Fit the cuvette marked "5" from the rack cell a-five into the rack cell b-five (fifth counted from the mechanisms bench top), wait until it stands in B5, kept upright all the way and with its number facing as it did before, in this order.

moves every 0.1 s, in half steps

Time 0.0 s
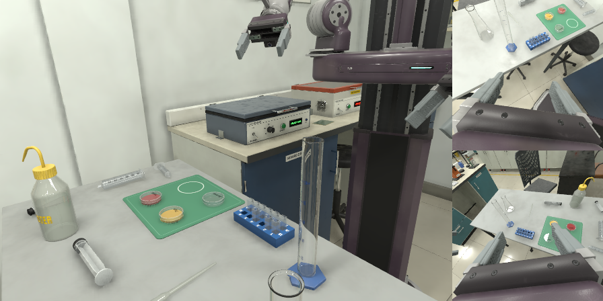C519 R517504435467556424409503542094e563408486 L587540377434575495503509600094e634430398

R501498502 L501498502
R499504496500498500500
R498512487503494500497
R496526471506484501500 L500500500
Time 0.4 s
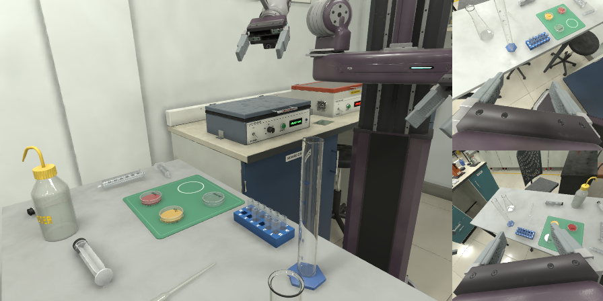C519 R517506434469557424408503540091e561409485 L587540377434575495503509600094e635430398

R493542453507476502497
R489556441508470501500
R489564438510466503500
R491566437510464503500
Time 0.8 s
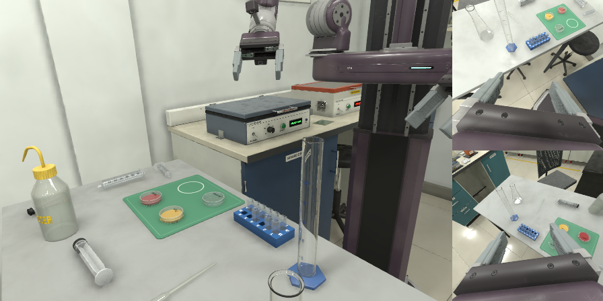C519 R515517422484562423402500520088e545416477 L587540377434575495503509600094e634430398

R493566440510466503495
R493568443510466503500
R492570446510466503497
R493574450510466503500
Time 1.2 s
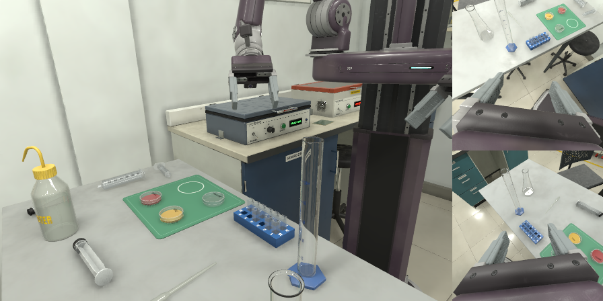C519 R513531410502567426400498495080e531428465 L587540377434575495503509600094e634430398

R493576453511466504500
R493576458511466504500
R494578462511466502496
R497582465511466502500
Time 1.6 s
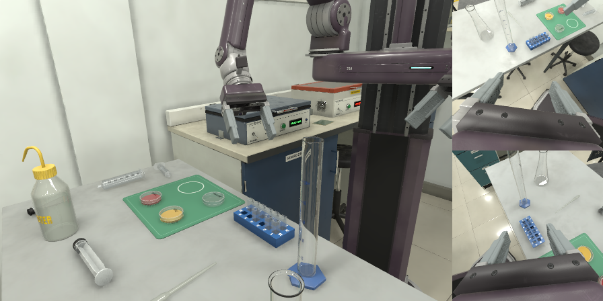C519 R511548400519573434405498470076e522442454 L587540377434575495503509600094e634430398

R496584468510466503500
R498582474508468504500
R500574483508472504500
R500560490508478504500
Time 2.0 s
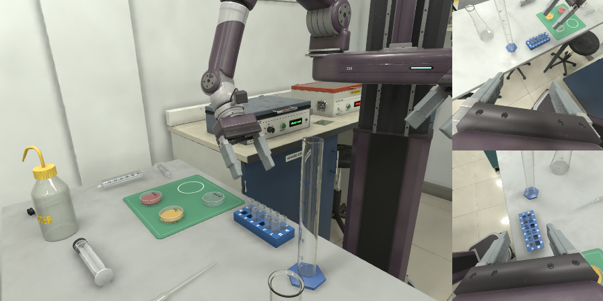C519 R510567394533578447416499446076e516459446 L587540377434575495503509600094e635430398

R499548496507482502500
R500536497504486502500
R502522499501492502500
R502510499501496502500
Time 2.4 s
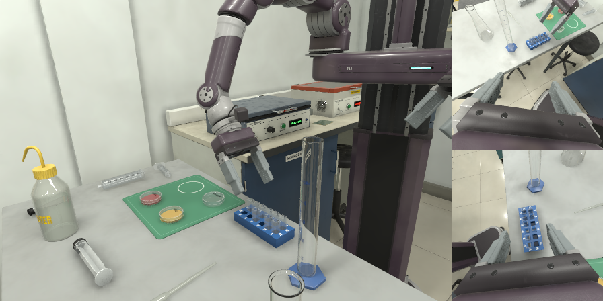C519 R510573393537579452421500439076e515468443 L587540377434575495503508600094e635430398

hold
R501498502
hold
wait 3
R504496502
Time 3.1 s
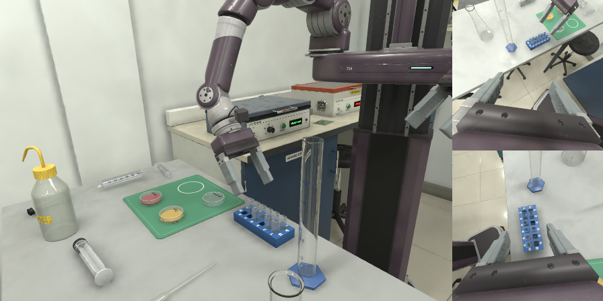C519 R510574393537580452421500439076e515468443 L587540377434575496503508600094e635430398

hold
hold
R501498502500500500488
R504504502
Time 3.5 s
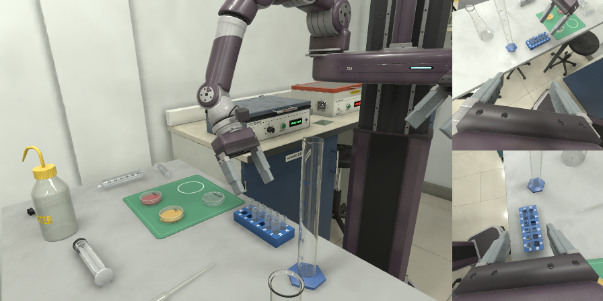C519 R510574393537580452421500439076e515468443 L587540377434575496503508600094e635430398

R508510501500500500466
R510520500
R508526501498500501481
R505530504
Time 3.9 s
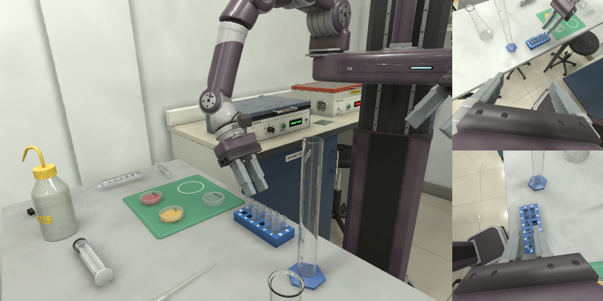C519 R512578393537580452421500439021e515471442 L587540377434575496503508600094e635430398

R502526503
R501522502
R501516502
R503510500
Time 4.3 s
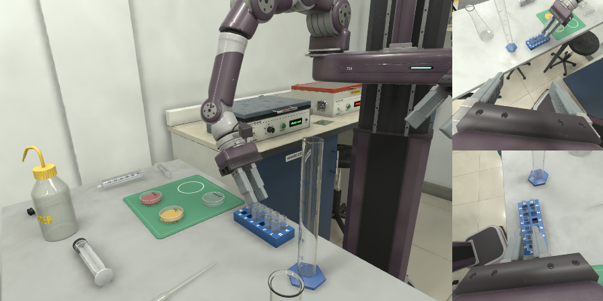C519 R512583393537579452421500439021e514476442 L587540377434575495503508600094e635430398

R501504502
hold
R501500502
hold
hold
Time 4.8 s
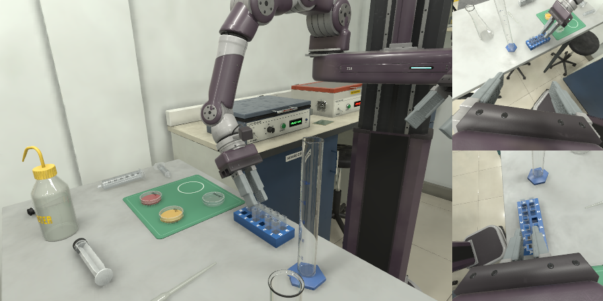C519 R512584393537580452421500439021e514477442 L587540377434575496503508600094e635430398

R503498500500500500496
R504498502
hold
hold
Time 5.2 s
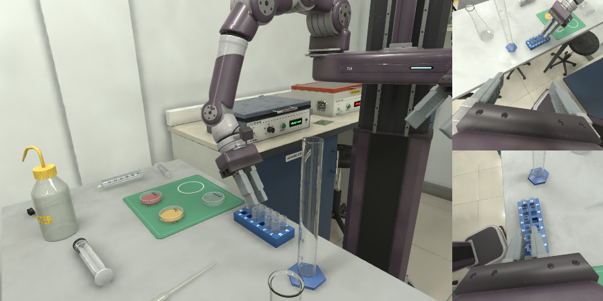C519 R512584393537580452421500439017e514477442 L587540377434575496503508600094e635430398

hold
R503498500500500500496
hold
R501498502500500500497
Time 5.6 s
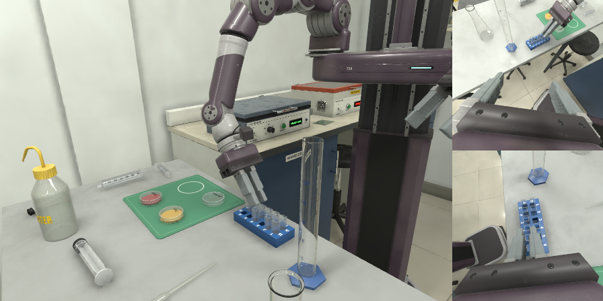C519 R512584393537580452421500439013e515477442 L587540377434575496503508600094e635430398

hold
R501498502500500500497
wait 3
R501496502
R501492502
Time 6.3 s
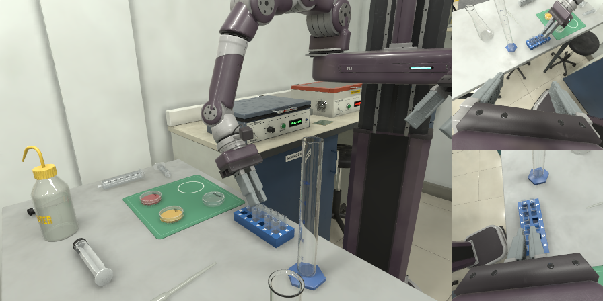C519 R512584393537580452421500439012e514477442 L587540377434575496503508600094e635430398

R501486502
R503480500
R503476500
R503476500
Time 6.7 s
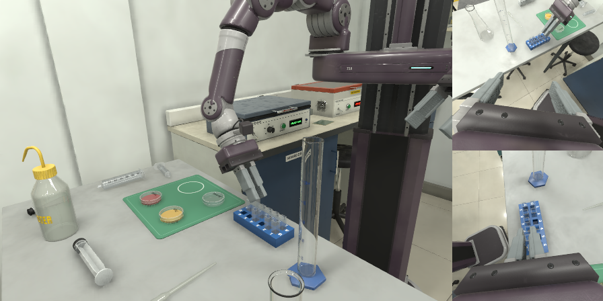C519 R512580393537580452421500439012e515473442 L587540377434575496503508600094e635430398

R499478498
R495482496
R491488494
R488494491
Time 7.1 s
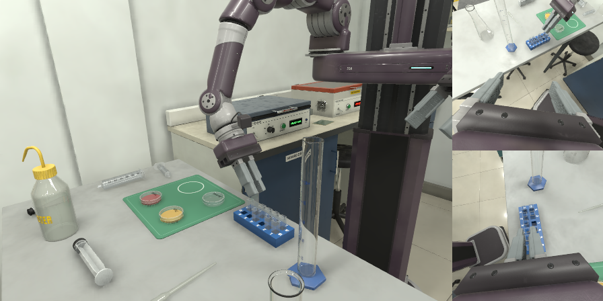C519 R511577393537580452421500439012e515471442 L587540377434575496503508600094e635430398

R488498491
R488502491
R491504494
R495504496
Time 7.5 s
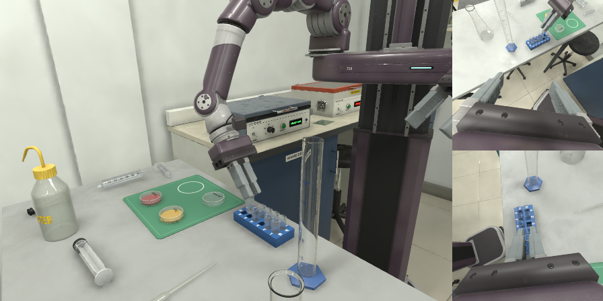C519 R509577391537580452421500439012e514473441 L587540377434575495503508600094e635430398

R500504500
R501502502
R501502502
hold
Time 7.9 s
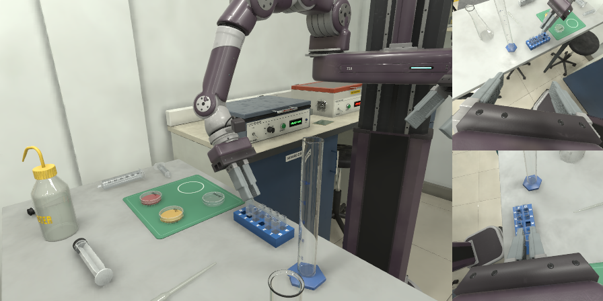C519 R508579390537580452421500439012e514474441 L587540377434575496503508600094e635430398

hold
hold
R503500500
R503502500
R503504500
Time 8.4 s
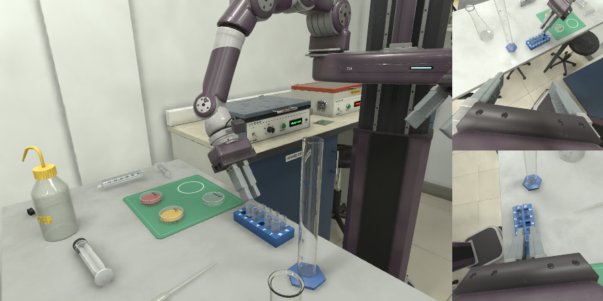C519 R508579390537580452421500439012e514474441 L587540377434575496503508600094e635430398

R501504502
R502508503
R502510503
R503512500
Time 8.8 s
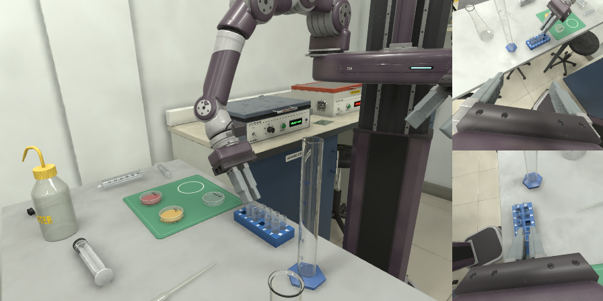C519 R508581390537580452421500439012e514476441 L587540377434575495503508600094e635430398

R500512500
R501510502
R501508502
hold
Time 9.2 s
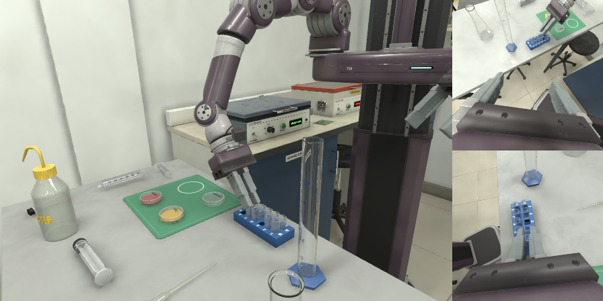C519 R508583390537580452421500439012e514479441 L587540377434575496503508600094e635430398

R503502500
hold
hold
R501500502500500500514
R501500502500500500510
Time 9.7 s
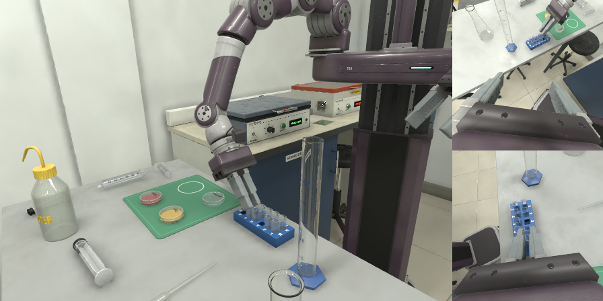C519 R508584390537580452421500439012e514479441 L587540377434575496503508600094e634430398

hold
hold
hold
hold
R503492500
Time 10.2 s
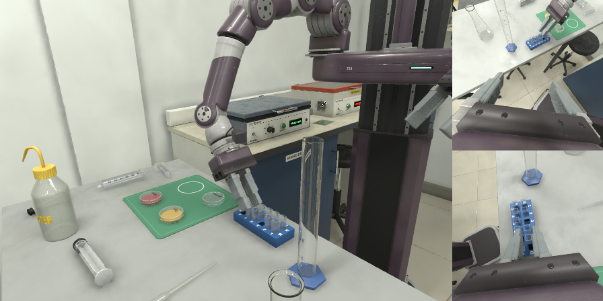C519 R508584390537580452421500439022e514479441 L587540377434575496503508600094e635430398

R503484500
R501476502
R502466503500500500510
R504456509
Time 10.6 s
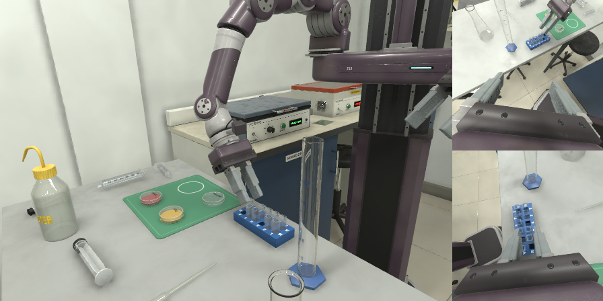C519 R508580390537580452421500439027e514475441 L587540377434575496503508600094e635430398

R505448516500500500521
R509442528
R513440538500500500512
R514446539
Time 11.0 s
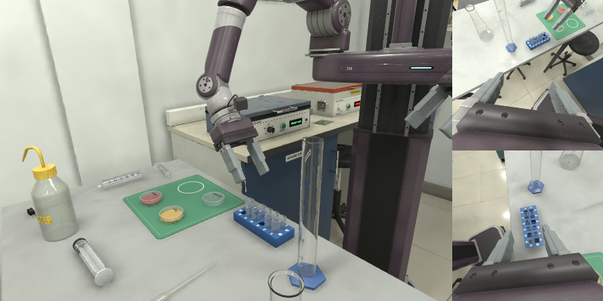C519 R510567397536580451420499439060e515462445 L587540377434575496503508600094e634430398

R513456538502498499504
R511470529
R508482521
R504490512
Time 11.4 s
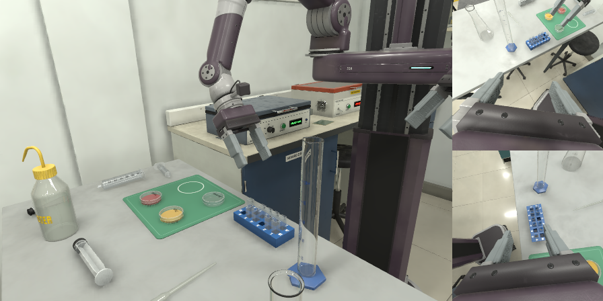C519 R512562402537580452421500439064e516455449 L587540377434575496503508600094e634430398

R504496505
hold
hold
hold
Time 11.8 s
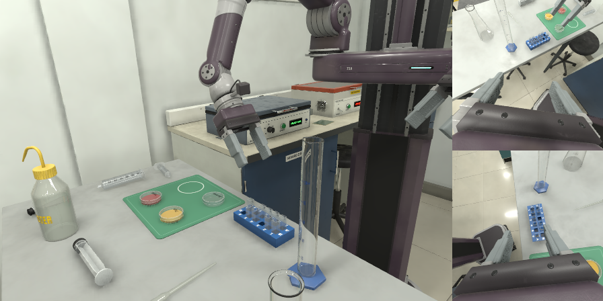C519 R512562402537580452421500439064e516454449 L587540377434575496503508600094e634430398

hold
hold
hold
hold
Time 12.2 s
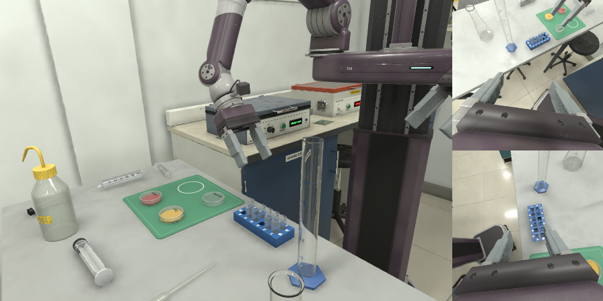C519 R512562402537580452421500439064e516455449 L587540377434575496503508600094e634430398

hold
hold
hold
hold
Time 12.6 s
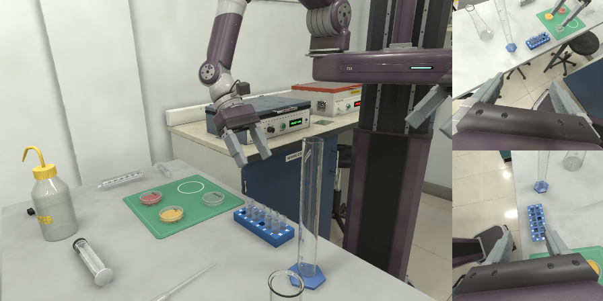C519 R512562402537580452421500439064e516455449 L587540377434575496503508600094e634430398

hold
hold
hold
hold
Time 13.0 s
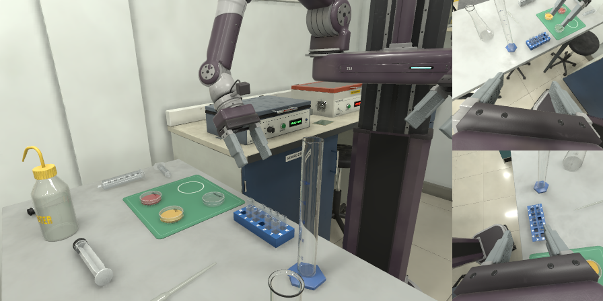C519 R512562402537580452421500439064e516455449 L587540377434575496503508600094e634430398

done
